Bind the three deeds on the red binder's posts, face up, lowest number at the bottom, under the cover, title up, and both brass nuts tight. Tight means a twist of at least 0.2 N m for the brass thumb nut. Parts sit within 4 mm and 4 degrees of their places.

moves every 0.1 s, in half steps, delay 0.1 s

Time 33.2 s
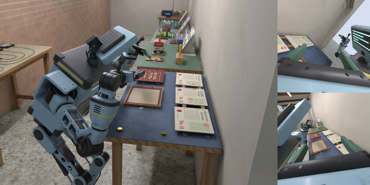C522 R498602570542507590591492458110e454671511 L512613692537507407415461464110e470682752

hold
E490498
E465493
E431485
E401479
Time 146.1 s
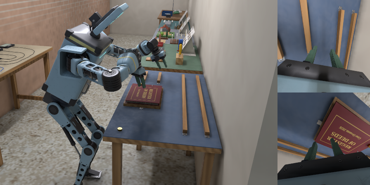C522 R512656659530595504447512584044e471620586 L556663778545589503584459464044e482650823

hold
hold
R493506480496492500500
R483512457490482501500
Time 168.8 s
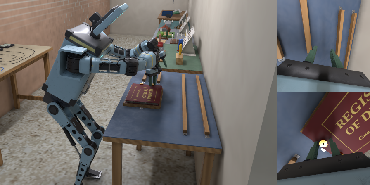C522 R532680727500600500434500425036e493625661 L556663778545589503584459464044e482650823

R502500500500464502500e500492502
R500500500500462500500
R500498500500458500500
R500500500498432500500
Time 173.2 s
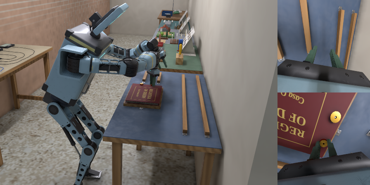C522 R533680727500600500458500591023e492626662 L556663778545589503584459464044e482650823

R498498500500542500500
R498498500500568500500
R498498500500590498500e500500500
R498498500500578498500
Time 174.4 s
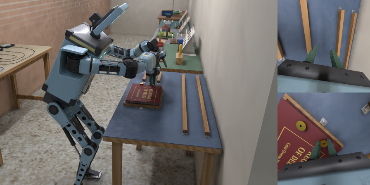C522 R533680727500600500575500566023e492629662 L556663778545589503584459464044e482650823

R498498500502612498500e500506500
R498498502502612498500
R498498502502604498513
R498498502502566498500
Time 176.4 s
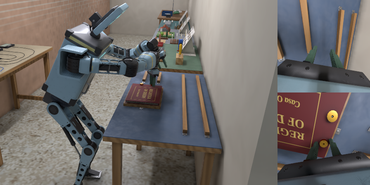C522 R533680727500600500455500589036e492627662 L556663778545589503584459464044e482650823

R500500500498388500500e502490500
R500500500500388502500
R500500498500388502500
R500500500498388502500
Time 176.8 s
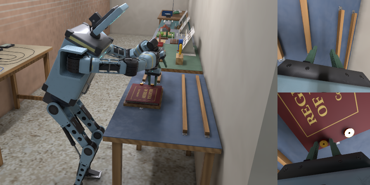C522 R533680727500600500403500526036e492625662 L556663778545589503584459464044e482650823

R500500502498392500500e500490502
R500500502500418500500
R500500498500448500500
R500500500500462502500
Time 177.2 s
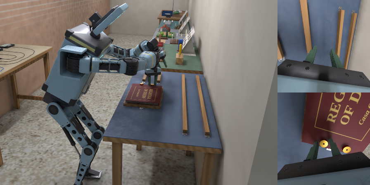C522 R533680727500600500409500459036e492624662 L556663778545589503584459464044e482650823

R500500500500464500500
R500500500500462500500
R500500500500458500500
R500500500498432502500
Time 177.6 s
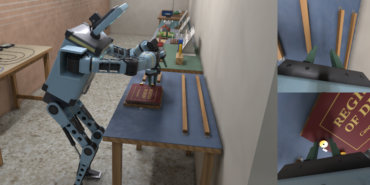C522 R533680727500600500424500435036e493624661 L556663778545589503584459464044e482650823

R500500500498404502500e500490504
R500500500500392500500
R502500500500388500500
R500500500498388502500
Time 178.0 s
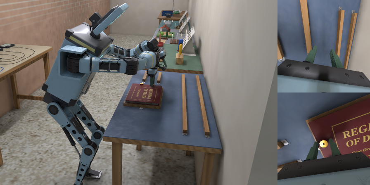C522 R533680727500600500485500401036e493623661 L556663778545589503584459464044e482650823

R500500502498388502500
R500500500500388502500e502494502
R500502500500396502500
R500500498500436500500
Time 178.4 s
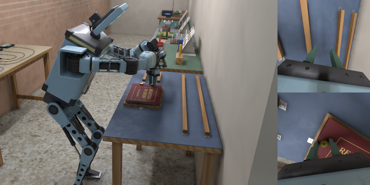C522 R533680727500600500563500423036e493623662 L556663778545589503584459464044e482650823

R500500500500476500500
hold
hold
R500500500500502500464
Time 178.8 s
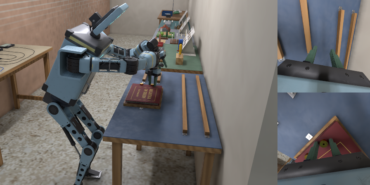C522 R533680727500600500577500436036e493623662 L556663778545589503584459464044e482650823

hold
hold
hold
R500500500500508500500
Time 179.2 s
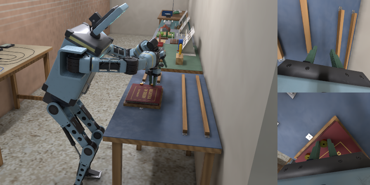C522 R533680727500600500577500436025e493623662 L556663778545589503584459464044e482650823

R500500500500546498500
R500500500500588498500e500498500
R500500500500608498500
R500500498500612498500
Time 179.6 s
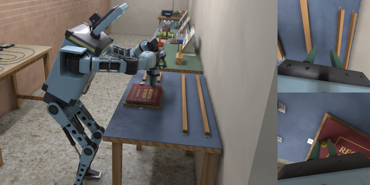C522 R533680727500600500542500409024e493623662 L556663778545589503584459464044e482650823

R500500498502612498500
R498500500500612498500e498498496
R498500500500612498500
R498500500500612498500
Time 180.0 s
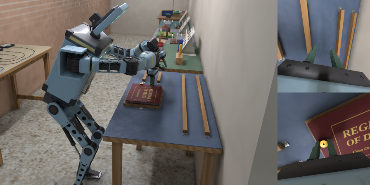C522 R533680727500600500460500408024e493624661 L556663778545589503584459464044e482650823

R498500500502612500500
R498500500502612500500e500502498
R498500500500612500500
R498500498500612498500
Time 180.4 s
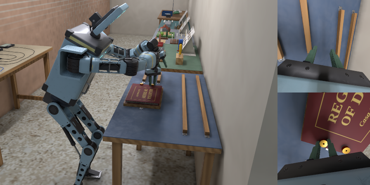C522 R533680727500600501405500468024e492625661 L556663778545589503584459464044e482650823

R498500498500612498500e500502498
R498498498500608498500
R498498498500582498500
R498498498500554498500
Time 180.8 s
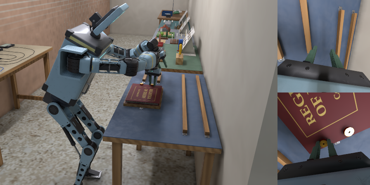C522 R533680727500600500411500546023e492625662 L556663778545589503584459464044e482650823

R498498500500540500500
R498498500500536500500
R496498500500536498500
R496498500500542498500
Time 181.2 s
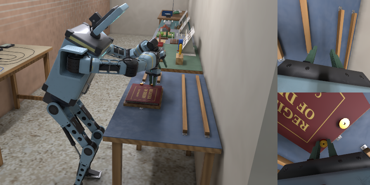C522 R533680727500600500429500571023e492626662 L556663778545589503584459464044e482650823

R496498500502568500500e502496498
R496498500502596498500
R496498500500608498500
R496498500500610500500
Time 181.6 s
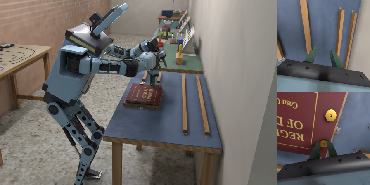C522 R533680727501600500479500598023e492627662 L556663778545589503584459464044e482650823

R496498502502612500500e500502502
R496498502502612498500
R498498502502612498500
R498498502502612498500
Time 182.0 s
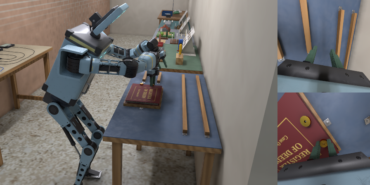C522 R533680727500600500559500581023e492628662 L556663778545589503584459464044e482650823

R498498502502612498500
R498498502502612498500e500506500
R498498502502612498500
R498498502502604498513
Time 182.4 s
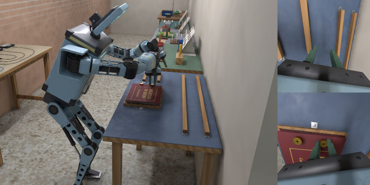C522 R533680727499600499599501510023e491630663 L556663778545589503584459464044e482650823

R498498502502566498500
R500500502502524498500
hold
R502500500500492498500
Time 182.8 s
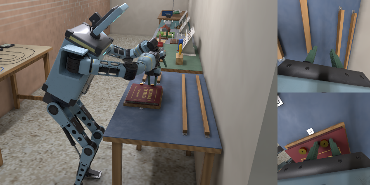C522 R532680727500600500596500470036e491632663 L556663778545589503584459464044e482651823

R502500500500454500500e502488498
R500500500498412502500
R500500498498392502500
R500500500500388502500
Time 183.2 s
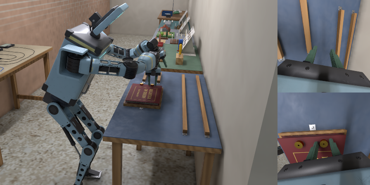C522 R533680727500600500599500514036e491630663 L556663778545589503584459464044e482650823

R500500500500388502500e502490494
R500500500500388502500
R500500500498388500500
R500500500498388500500
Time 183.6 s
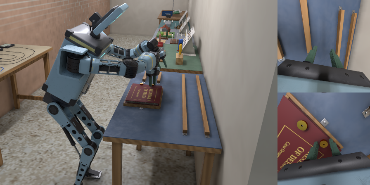C522 R533680727500600500555500583036e492628662 L556663778545589503584459464044e482650823

R500500500500388502500e502490498
R502498500500388502500
R500500498498388502500
R500500500498388502500
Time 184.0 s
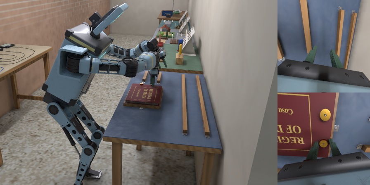C522 R533680727500600500475500597036e492627662 L556663778545589503584459464044e482650823

R500500500498388502500e500490498
R500500500500388502500
R500500500500388502500
R500500500500388502500
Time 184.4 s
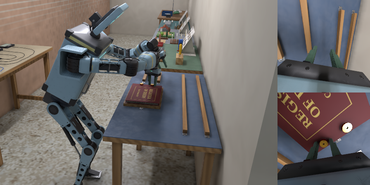C522 R533680727500600500411500546036e492626662 L556663778545589503584459464044e482650823

R500500500498388500500e502492500
R500500500498388500500
R500500500498388502500
R500498500500388502500
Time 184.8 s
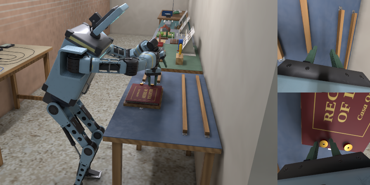C522 R533680727500600500407500464036e492625662 L556663778545589503584459464044e482651823

R500500500500388502500e500492498
R500500500500388500500
R500500502500388500500
R500502500498394502500
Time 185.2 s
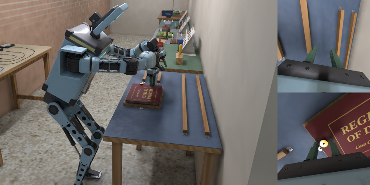C522 R533680727500600501464501407036e492624662 L556663778545589503584459464044e482650823

R500500500498434500500
R500500500500476500500
hold
hold
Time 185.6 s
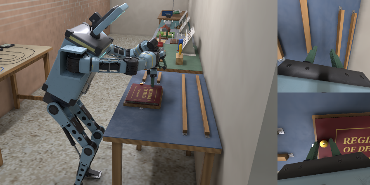C522 R533680727500600500504500400036e492624662 L556663778545589503584459464044e482650823

R500500500500502500464
hold
hold
hold
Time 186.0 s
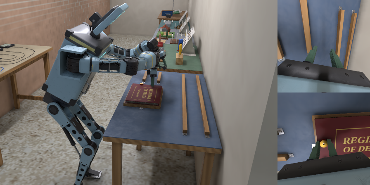C522 R533680727500600500504500400024e492624662 L556663778545589503584459464044e482650823

R500500500500508500500
R500500500500546500500e500494500
R500500500500586498500
R500500500500604498500
